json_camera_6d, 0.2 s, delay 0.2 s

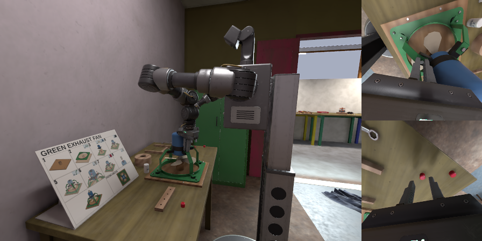R 114 182 1529, 10 99 -5, 87 -7 49, 36. L 33 160 975, -7 96 28, -72 -24 65, 10. Base. Camera 459, 0 -99 -14
{"right": {"position": [0.114, 0.182, 1.529], "rotation": [-0.486, 0.090, 0.869, 0.868, -0.066, 0.492], "gripper": 0.036}, "left": {"position": [0.033, 0.160, 0.975], "rotation": [-0.691, 0.152, -0.707, -0.719, -0.244, 0.651], "gripper": 0.010}, "base": [0.000, 0.000, 0.000]}

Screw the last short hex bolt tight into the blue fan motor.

{"right": {"position": [0.114, 0.182, 1.530], "rotation": [-0.486, 0.090, 0.870, 0.868, -0.066, 0.492], "gripper": 0.036}, "left": {"position": [0.033, 0.160, 0.975], "rotation": [-0.993, -0.101, 0.068, 0.093, -0.267, 0.959], "gripper": 0.009}, "base": [0.000, 0.000, 0.000]}
